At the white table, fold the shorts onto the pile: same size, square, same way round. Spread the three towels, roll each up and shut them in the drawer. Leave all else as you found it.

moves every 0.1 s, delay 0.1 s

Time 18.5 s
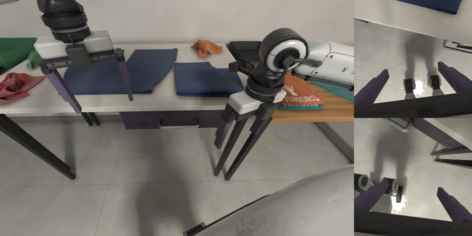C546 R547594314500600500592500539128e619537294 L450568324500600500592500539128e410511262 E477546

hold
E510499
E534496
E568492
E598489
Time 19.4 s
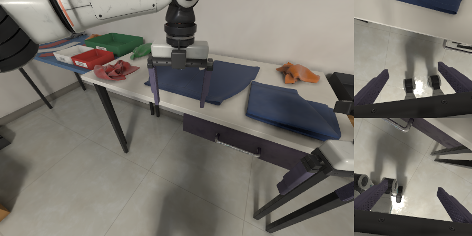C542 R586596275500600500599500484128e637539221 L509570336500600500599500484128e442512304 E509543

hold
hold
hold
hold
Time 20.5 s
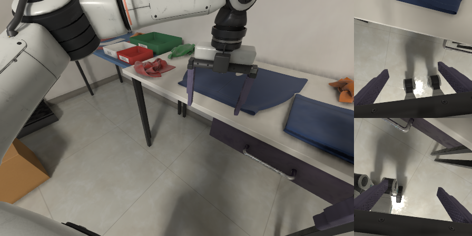C544 R593595262500600500595500469128e634538200 L525569334500600500595500469128e454512312 E518544

E433593
E446574
hold
hold
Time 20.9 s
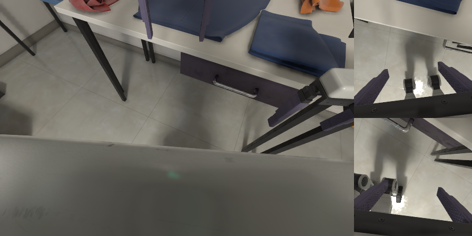C566 R579587292500600500600500497128e636530244 L495561342500600500600500497128e432504302 E502567

hold
hold
hold
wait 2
R500498500 L500498500
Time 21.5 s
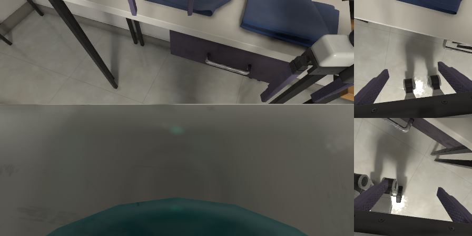C569 R577586295500600500600500500128e636529249 L492560342500600500600500500128e430503300 E500569

R500493500e500493500 L500493500e500493500
R500486500e500485500 L500486500e500485500
R500479500e500480500 L500479500e500480500
R500474500e500479501 L500474500e501478499
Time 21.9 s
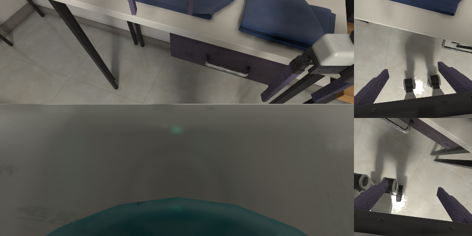C569 R577586295500600500600500500128e636529249 L492560342500600500600500500128e430503300 E500569

R500477500e500480501 L500477500e501479500
R500480500e500480500 L500480500e500480500
R500481500e500480500 L500482500e500481500
R500482500e500481500 L500482500e500481500
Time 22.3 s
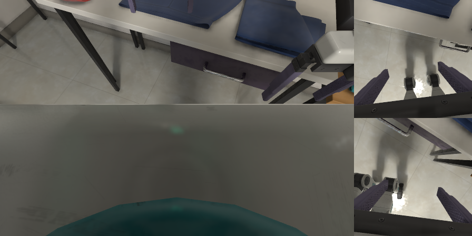C569 R577584295500600500600500500128e636529249 L491558342500600500600500500128e430502300 E500569

R500481500e500481500 L500481500e500481500
R500481500e500481500 L500481500e500481500
R500483500e500482500 L500482500e500482500
R500488500e500483499 L500487500e499484501
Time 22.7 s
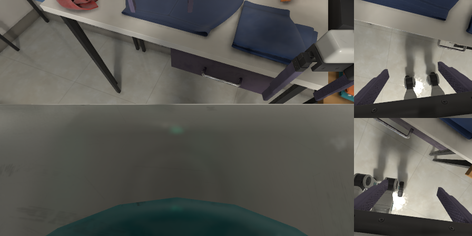C569 R577584295500600500600500500128e636530249 L491558342500600500600500500128e430503300 E500569

Re500490499 Le499491501
hold
hold
hold
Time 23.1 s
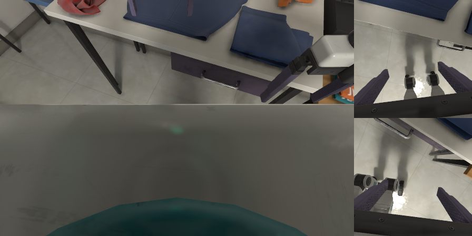C569 R577586295500600500600500500128e636529249 L491560342500600500600500500128e430503300 E500569

hold
E499497
E495479
E488451
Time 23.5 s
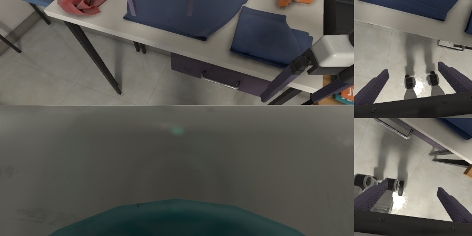C568 R577586295500600500600500500128e636529249 L491560342500600500600500500128e430503300 E500568

E482425
E480417
E483432
hold
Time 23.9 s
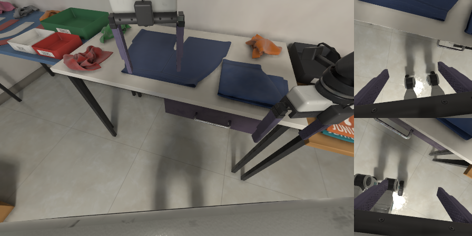C551 R572592296500600500600500508128e634535254 L483566337500600500600500507128e425509290 E496551

hold
hold
hold
hold
hold
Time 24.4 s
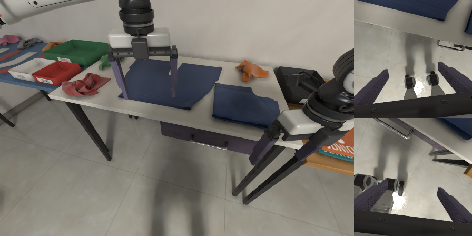C546 R570594297500600500599500510128e633537257 L480568335500600500599500510128e423511287 E494546

hold
R499499501500505500500 L499501499
R499498502500510500500 L497501497500500500497
R498498504500514500500 L495502495
R497497505500517500500 L494502494500500500494
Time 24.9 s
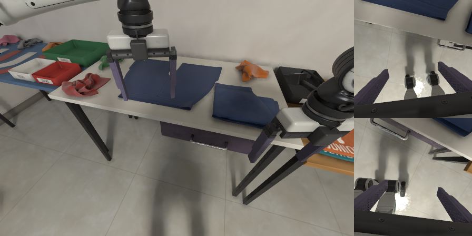C546 R570594297500600500600500500128e633537258 L479569334500600500599500510128e423511286 E494546

R496497505500519500500 L494502494
R496497505500519500500 L494502494500500500492
R497497504500519500500 L494503494
R497497504500518500500 L494503494
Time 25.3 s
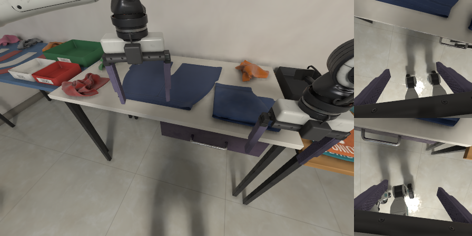C546 R568592299500600500595500469128e632537261 L476570331500600500599500510120e418511285 E494546

R497497505500518500500 L493502494
R497498505500519500500 L494502494500500500496
R496498505500519500500 L494503494
R496497505500518500500 L494503494
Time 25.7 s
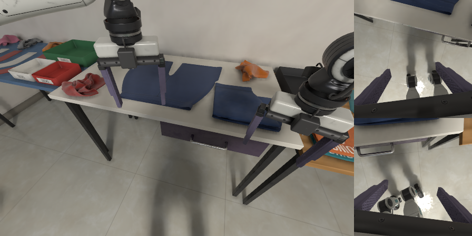C546 R567591301500600500584500446128e631537263 L474571329500600500599500510116e414512284 E494546

R497497504500518500500 L493502494
R497497504500519500500 L494502494499500500495
R497497504500519500500 L494502494
R496498505500518500500 L494503494
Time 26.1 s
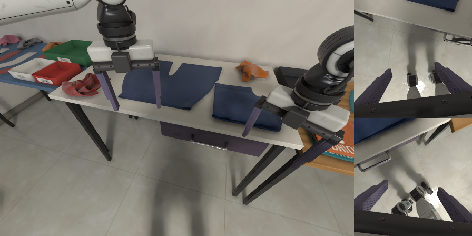C546 R566590303500600500566500425128e629537266 L471572326500600500599500510111e411512283 E494546

R496498505500518500500e498496504 L494503494
R497497504500519500500 L493503494500500500496
R497497504500519500500 L493503494
R496498504500518500500 L494503494
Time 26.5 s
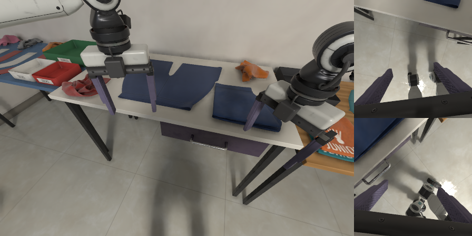C546 R564589305500600500539500408128e628536269 L468573323500600500599500510107e406513281 E494546

R496498504500518500500 L494502494
R496498504500519500500 L494502494500500500496
R496498504500519500500 L494502494
R496498504500518500493 L494502494
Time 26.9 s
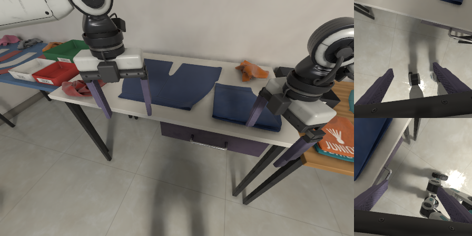C546 R562588307500600499512499401128e626536271 L465574320500600500599500510103e403514279 E494546

R496497504500518500500 L494503494
R497497504500519500489 L494503494500500500495
R496498504501519500500 L494503494
R496498504501518500496 L494502494
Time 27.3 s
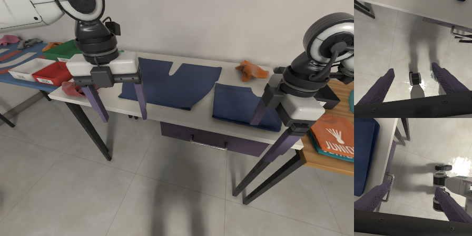C546 R561587309500600499487499401117e625535273 L463575318500600500599500510098e400514278 E494546

R496498504500518500500 L494502494
R496498504500519500495e497495504 L494502494500500500496
R496498504500519500500 L493503494
R496498504500518500496 L493503494
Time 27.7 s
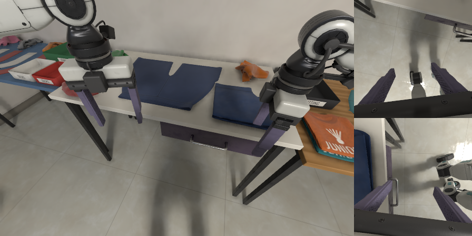C546 R559587311500600500456500410108e623534275 L460577315500600501599500510094e396515275 E494546

R496498503500518500500 L494503494
R496498504500519500496 L494502494499500500496
R496498504500519500500 L494502494
R496498504500518500495 L494502494
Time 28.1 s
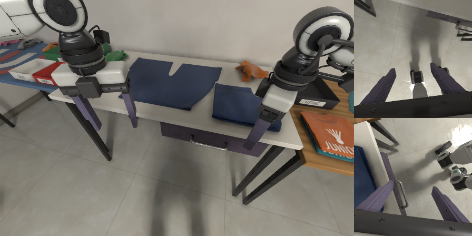C546 R557586312500600500435500424100e622534277 L458578313500600500599500510090e394516274 E494546

R496498503500518500500 L494502494
R496498503500519500496 L494502494500500500495
R496498504500519500500 L493503494e494498493
R496498504500518500496e496497504 L494503494
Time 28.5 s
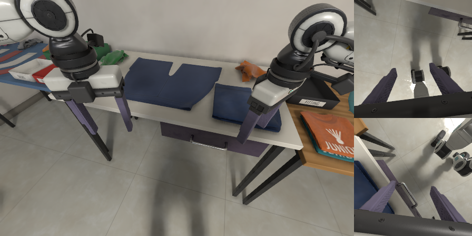C546 R555585314500600500417500445091e620534279 L455579310500600500599500510085e391517272 E494546

R496498504500518500500e497495503 L494502494
R496498504500519500495 L494502494500500500496
R496498504500519500500 L494503494
R496498503500518500500 L494502494
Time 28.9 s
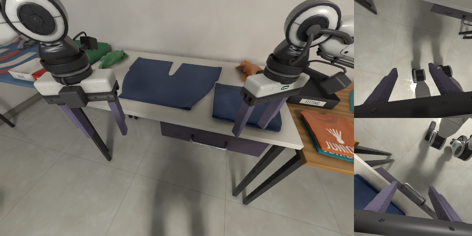C546 R554583315500600499403500474082e618531281 L452580307500600500599500510081e388516268 E494546

R496498502500514500500 L495502495
R497499502500510500500 L496501497
R499500501500505500500
R500500501500502500497
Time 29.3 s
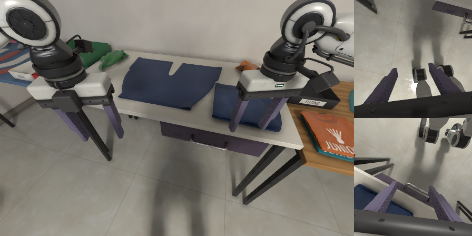C546 R552583316500600499401500489082e617531282 L450580306500600500599500510081e386517267 E494546

R500500500500500500497
hold
hold
hold
B501500503
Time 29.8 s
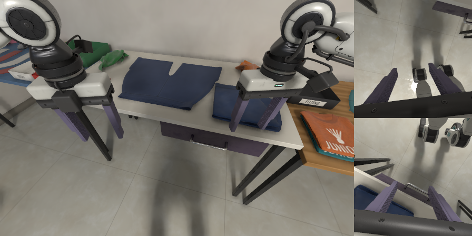C546 R552583316500600499401500490079e617531282 L450580306500600500599500510081e386517267 E494546

B505500512
B510500524
L499501500 B515501537
R499500501 B519501549
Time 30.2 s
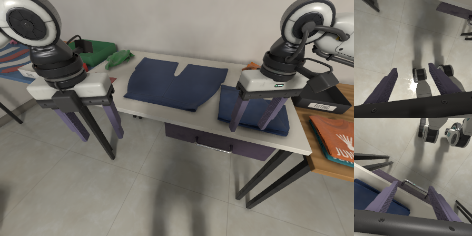C546 R552583316500600500401500490079e618531279 L450580306500600500599500510081e387517268 E494546

B523501559
R499500501 L499500500 B526501566
B528502572
B529502575
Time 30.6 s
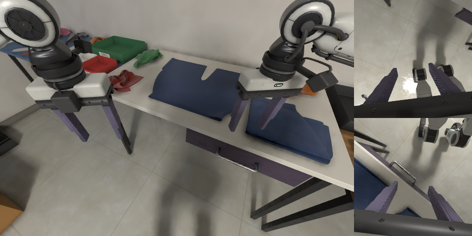C546 R552583316500600499401500490079e619531277 L450580305500600500599500510081e388517268 E494546

L499500500 B529502576
B529502574
B528502571
B525502565
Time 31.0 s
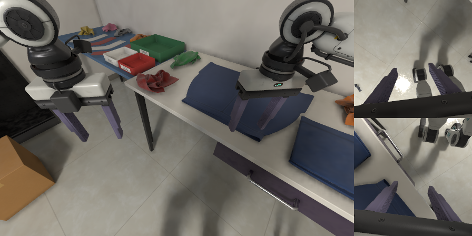C546 R552583316500600499401500490079e619531277 L450580306500600500599500510081e388517268 E494546

B522501557
R500500499501500500500 B518501547
L501500500 B514501536
B509500524
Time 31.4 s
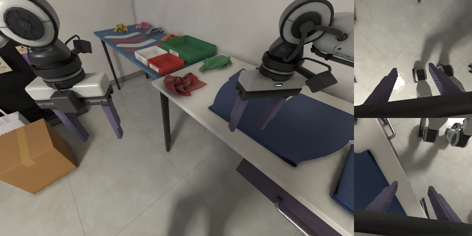C546 R552583316500600500401500490079e618531280 L450580305500600500599500510081e387517267 E494546

R501499499 B504500511
R502500499 L502499500 B505500500
B513500491
B524499484
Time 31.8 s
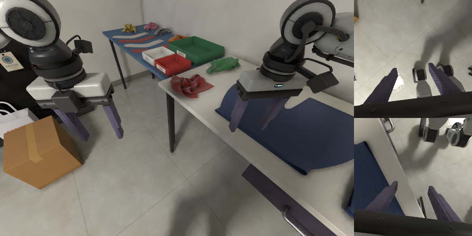C546 R552583316500600500401500490079e617531282 L451580306500600500599500510081e386517266 E494546

R500501502 B535499478
B544499472
B552499467
B559498463
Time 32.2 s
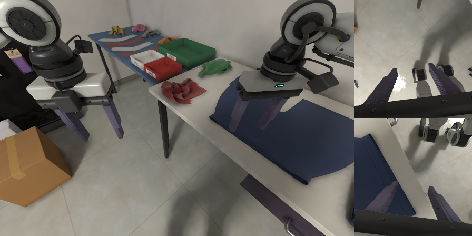C546 R552583316500600500401500490079e617531281 L451580306500600500599500510081e386517263 E494546

R501501501 L501501501 B563498460
B566497458
B566497457
B565497458
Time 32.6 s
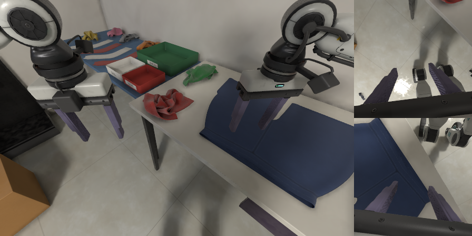C546 R553583316500600500401500490079e617531280 L451580306500600500599500510081e386517261 E494546

B563498460
B558498463
B552498466
B544499471
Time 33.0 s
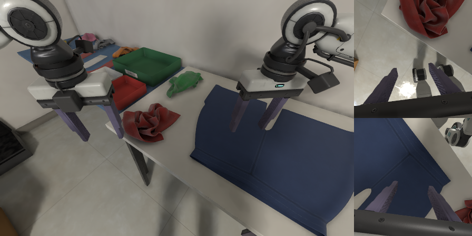C546 R553583316500600500401500490079e617531280 L451581306500600500599500510081e386517262 E494546

L500499499 B535500477
B525500484
R499499499 B514500491
hold
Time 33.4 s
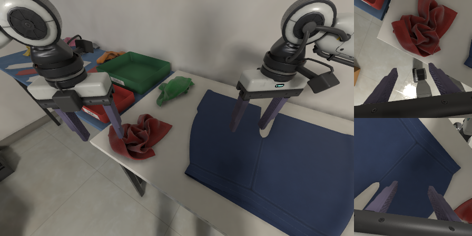C546 R553583316500600500401500490079e617531281 L451580306500600499599500510081e386517265 E494546

hold
B500500500
E486501
E460505
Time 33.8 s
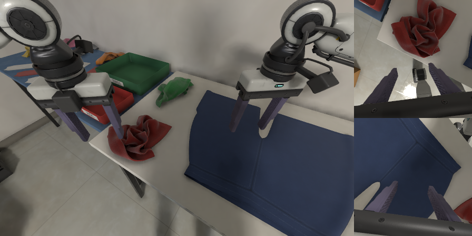C546 R552583316500600500401500490079e617531282 L450580306500600500599500510081e386517267 E494546

E432508
E417510
E425509
E451506
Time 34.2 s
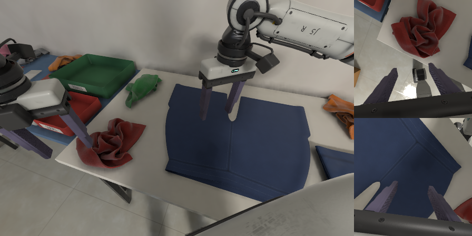C548 R526582327500600500407500463079e598530312 L431580290500600500593500537081e380516235 E479548

hold
hold
hold
hold
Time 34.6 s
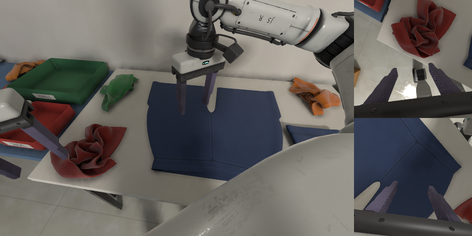C548 R514582330500600500412500452079e587530323 L424579281500600500588500548081e380516220 E471549

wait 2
R495503510502502501500 L508503502500502500497
R489506520504503501496 L517507504500505500494
R485509529506504501500 L525511507500508500500
R482510535507506502492 L530513508500509500490
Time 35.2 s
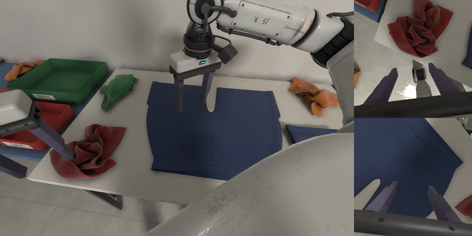C548 R511584336499600504411501455079e584531325 L429581282500600500590500544081e382516225 E471549

R480511538508506503500 L532513508500509500500
R480512538509506503497 L532513508500509500497
R479512538509506502500 L532514508500509500500e515501525
R479511538508506502497 L532513508500509499497e517501525
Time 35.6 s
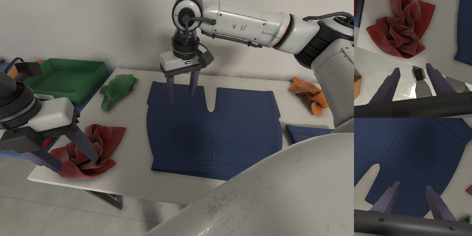C548 R503588350497599514408502462068e578532327 L441586285500600500595500532068e386517234 E471549

R480511538508506503500 L532513508500509499500
R480511539509507503497 L532513508500510500497
R479511539509507503500 L532513508501510500500
R479511538509506503496 L532514508501509499496
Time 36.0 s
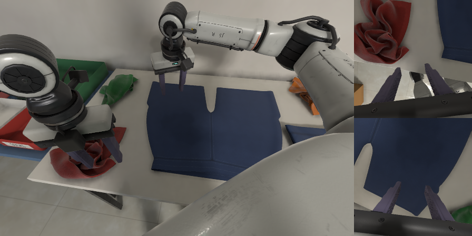C548 R493594368496596527404503473062e567535329 L457593289499600499599501517062e397519248 E471549

R480511538509506503500 L531513508500509499500
R480511538509506503497 L531513508500509500497
R480511538509506502500e473504501 L532513508501509500500e526504520
R479511538509506502497e471504499 L532513508501509500497
